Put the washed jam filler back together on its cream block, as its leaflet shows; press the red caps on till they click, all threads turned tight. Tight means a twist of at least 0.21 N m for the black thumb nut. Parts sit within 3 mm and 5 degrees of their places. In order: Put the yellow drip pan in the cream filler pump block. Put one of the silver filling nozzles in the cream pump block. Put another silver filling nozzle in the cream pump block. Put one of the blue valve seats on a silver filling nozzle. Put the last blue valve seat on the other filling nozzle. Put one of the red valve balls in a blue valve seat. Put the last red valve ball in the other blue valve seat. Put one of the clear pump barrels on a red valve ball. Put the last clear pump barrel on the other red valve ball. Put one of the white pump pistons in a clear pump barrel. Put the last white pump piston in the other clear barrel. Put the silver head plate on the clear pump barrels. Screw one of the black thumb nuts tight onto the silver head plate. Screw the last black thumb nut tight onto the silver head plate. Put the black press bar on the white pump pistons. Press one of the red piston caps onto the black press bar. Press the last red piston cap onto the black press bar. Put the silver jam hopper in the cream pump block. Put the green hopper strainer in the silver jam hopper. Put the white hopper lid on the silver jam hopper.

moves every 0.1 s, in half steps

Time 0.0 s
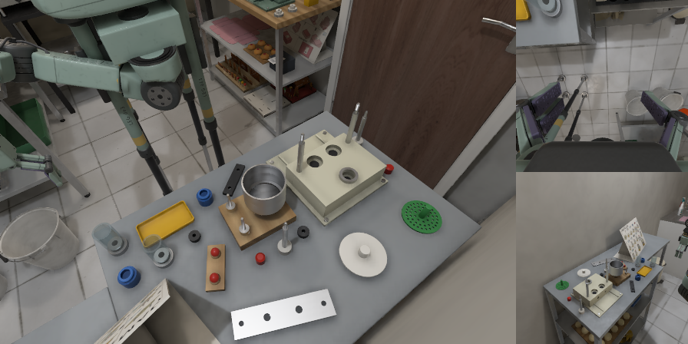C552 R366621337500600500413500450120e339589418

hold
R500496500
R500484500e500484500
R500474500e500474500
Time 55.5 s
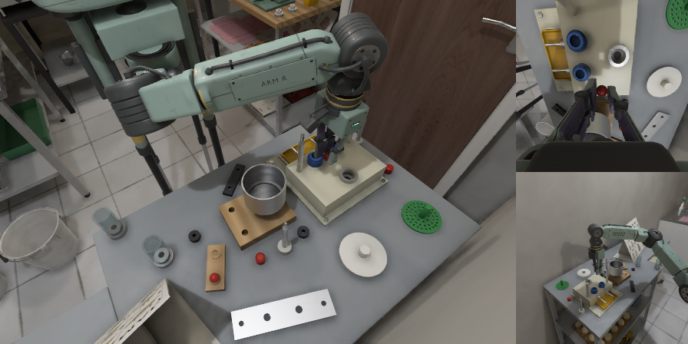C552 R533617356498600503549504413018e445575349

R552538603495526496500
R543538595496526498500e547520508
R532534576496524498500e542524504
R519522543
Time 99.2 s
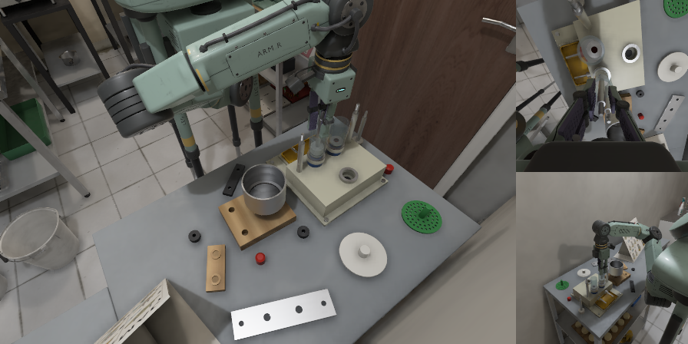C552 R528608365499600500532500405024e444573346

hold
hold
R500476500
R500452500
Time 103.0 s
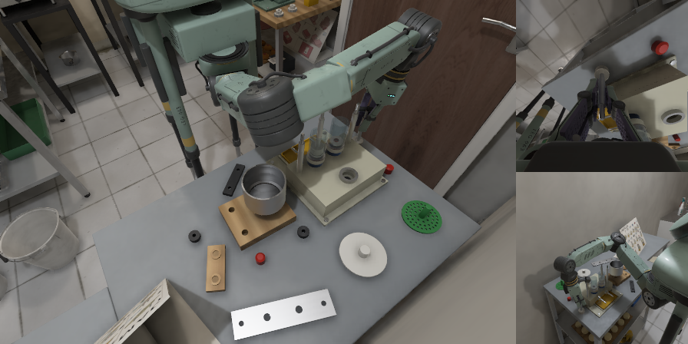C552 R563633393480598499506500400011e501578343

hold
hold
R502476496500510500500
R505450487500524500500
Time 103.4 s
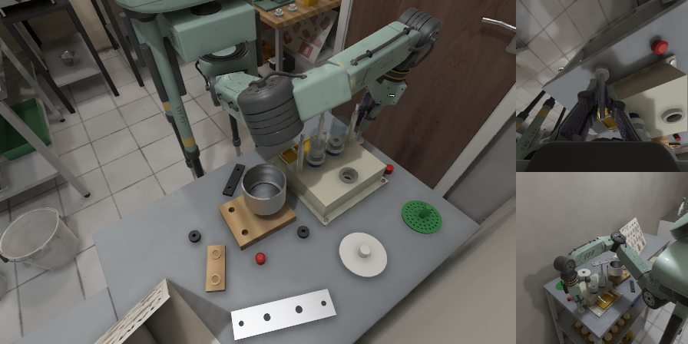C552 R564631393480598499504500400011e500577344

R512424465500544500500e484484502
R516408447503560500500e480486500
R512400435503570500500
R503402436500572500500e469474505
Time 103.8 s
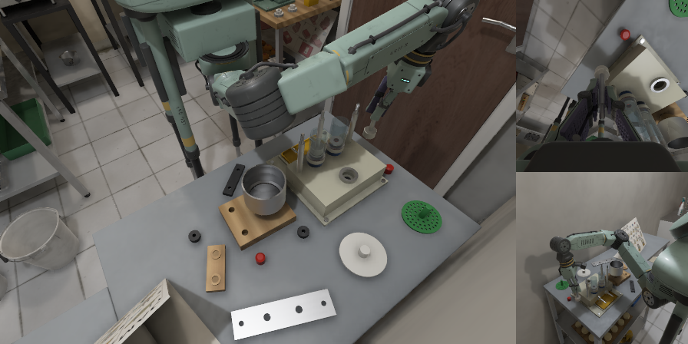C552 R566613383482598509465502406011e496573344

R490412445500570500500e467480502
R479420454500570500500e456476504
R458432466498570501500e444484498
R438442483498570501500e430488496
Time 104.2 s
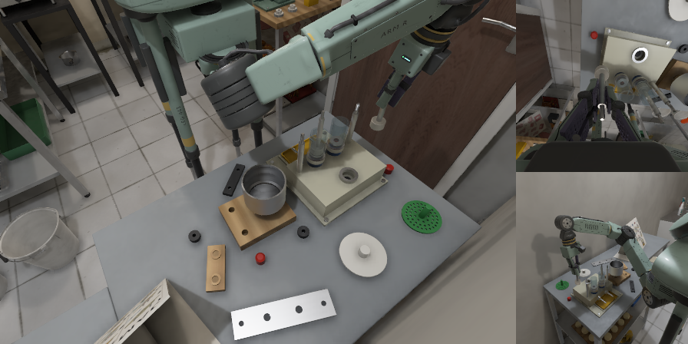C552 R561595373489598516423502437011e486568345

R422460497500570503500e415498492
R413474506500568503500e406498496
R427492511500560503500e418512492
R444506511500550503500e437516494
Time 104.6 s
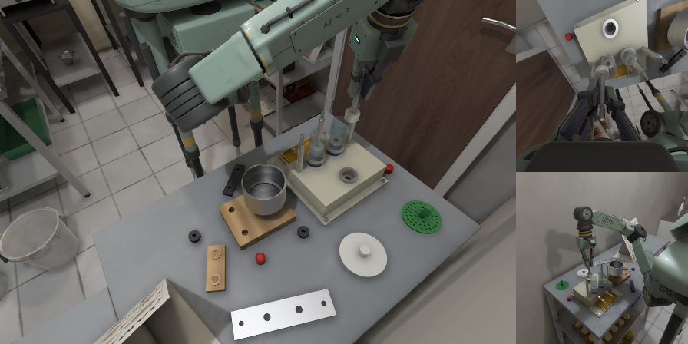C552 R545589374497598519402501481011e468569343

R473510507502530503500
R492504503
hold
R500500500
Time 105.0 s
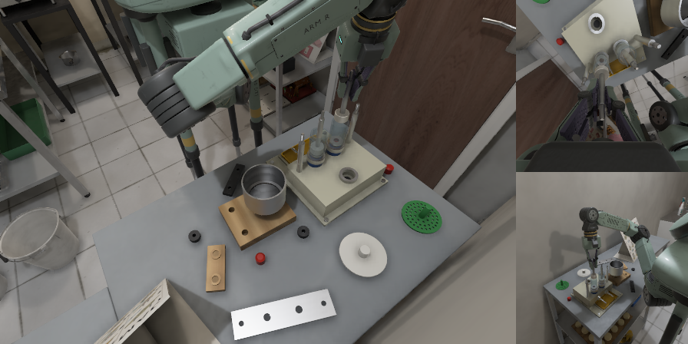C552 R541591375498598520400500494011e463570343

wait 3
R500502500
R500504500497500500500
R500504500
R500506500498500501500
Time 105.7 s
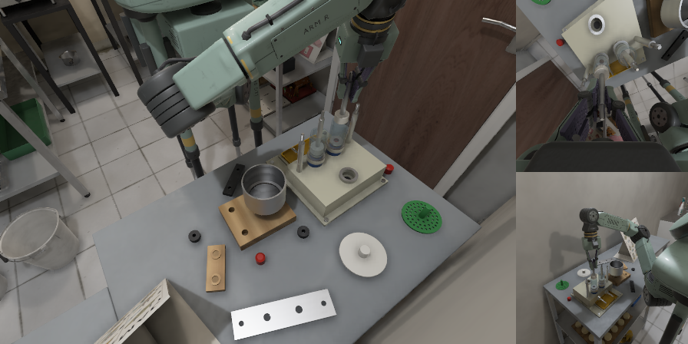C552 R541591375499598519400500494011e463570343

R500508500
R500508500
R500506500
R500506500
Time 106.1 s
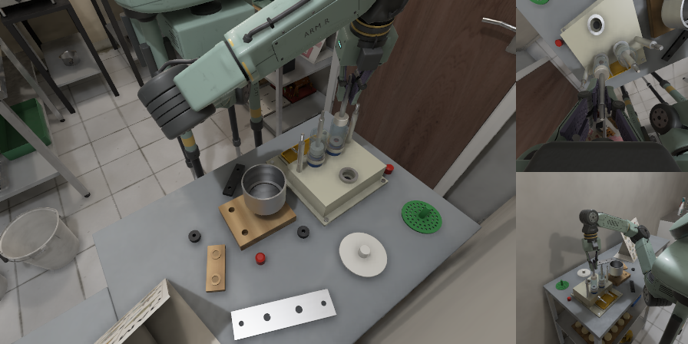C552 R541593375498598519400499494011e463571343

R500506500
hold
hold
hold
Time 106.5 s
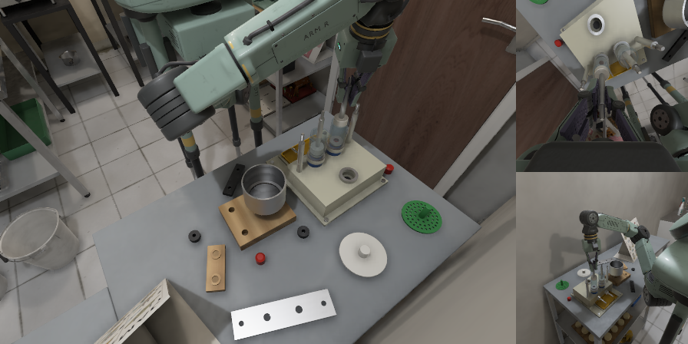C552 R541594375498598519400499494011e463571342

R500518500
R500538500
R500548500
R500546500
